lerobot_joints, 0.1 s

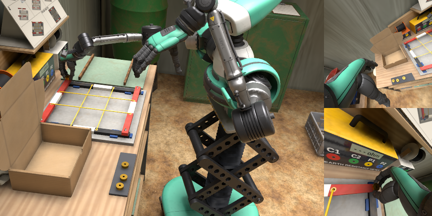R joints 88 32 -74 63 41 -84 75, 699 -280 920, 1 0 -100, 70 -71 1, 16, tips 14 31 124, 24 63 126, 6 61 124, -9 40 58, -21 40 53. L joints 116 67 -48 104 88 -114 34, 412 323 1268, 0 0 -100, -100 0 0, 96, tips 15 12 123, 21 -106 124, 4 -106 125, -13 -107 122, -28 -104 102. Torso joints 221. Base. Camera 589 1151 1701, -20 -81 -55, -98 18 9
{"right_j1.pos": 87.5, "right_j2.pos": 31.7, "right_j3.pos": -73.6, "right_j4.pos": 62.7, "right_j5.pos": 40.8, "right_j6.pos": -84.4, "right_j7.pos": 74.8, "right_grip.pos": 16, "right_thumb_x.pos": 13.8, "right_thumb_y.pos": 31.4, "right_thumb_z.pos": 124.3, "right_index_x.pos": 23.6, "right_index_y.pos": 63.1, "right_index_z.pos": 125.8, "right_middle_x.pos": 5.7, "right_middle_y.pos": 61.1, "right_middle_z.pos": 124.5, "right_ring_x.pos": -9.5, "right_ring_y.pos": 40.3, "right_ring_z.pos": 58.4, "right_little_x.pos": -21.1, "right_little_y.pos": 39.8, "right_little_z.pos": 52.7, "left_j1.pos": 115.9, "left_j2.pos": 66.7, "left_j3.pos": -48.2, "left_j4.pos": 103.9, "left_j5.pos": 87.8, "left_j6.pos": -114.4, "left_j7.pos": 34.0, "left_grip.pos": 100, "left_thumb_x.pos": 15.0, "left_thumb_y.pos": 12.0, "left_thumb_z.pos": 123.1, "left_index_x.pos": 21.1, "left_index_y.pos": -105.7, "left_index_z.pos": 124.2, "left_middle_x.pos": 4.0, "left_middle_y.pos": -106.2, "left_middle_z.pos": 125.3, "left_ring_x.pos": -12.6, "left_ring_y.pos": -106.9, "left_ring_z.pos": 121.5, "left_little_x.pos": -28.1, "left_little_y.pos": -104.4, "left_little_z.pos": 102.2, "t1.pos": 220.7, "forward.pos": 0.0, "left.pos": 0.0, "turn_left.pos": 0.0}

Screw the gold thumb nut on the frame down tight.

{"right_j1.pos": 90.0, "right_j2.pos": 21.5, "right_j3.pos": -74.3, "right_j4.pos": 48.2, "right_j5.pos": 38.3, "right_j6.pos": -93.6, "right_j7.pos": 88.5, "right_grip.pos": 1, "right_thumb_x.pos": 17.8, "right_thumb_y.pos": 40.4, "right_thumb_z.pos": 121.8, "right_index_x.pos": 22.6, "right_index_y.pos": 57.6, "right_index_z.pos": 123.8, "right_middle_x.pos": 5.6, "right_middle_y.pos": 60.1, "right_middle_z.pos": 123.4, "right_ring_x.pos": -9.5, "right_ring_y.pos": 40.8, "right_ring_z.pos": 57.2, "right_little_x.pos": -21.0, "right_little_y.pos": 40.8, "right_little_z.pos": 51.6, "left_j1.pos": 115.8, "left_j2.pos": 66.7, "left_j3.pos": -48.2, "left_j4.pos": 103.9, "left_j5.pos": 87.8, "left_j6.pos": -114.3, "left_j7.pos": 34.0, "left_grip.pos": 100, "left_thumb_x.pos": 15.0, "left_thumb_y.pos": 12.0, "left_thumb_z.pos": 123.1, "left_index_x.pos": 21.1, "left_index_y.pos": -105.7, "left_index_z.pos": 124.2, "left_middle_x.pos": 4.0, "left_middle_y.pos": -106.2, "left_middle_z.pos": 125.3, "left_ring_x.pos": -12.6, "left_ring_y.pos": -106.9, "left_ring_z.pos": 121.5, "left_little_x.pos": -28.1, "left_little_y.pos": -104.4, "left_little_z.pos": 102.2, "t1.pos": 220.7, "forward.pos": 0.1, "left.pos": -0.1, "turn_left.pos": 0.0}
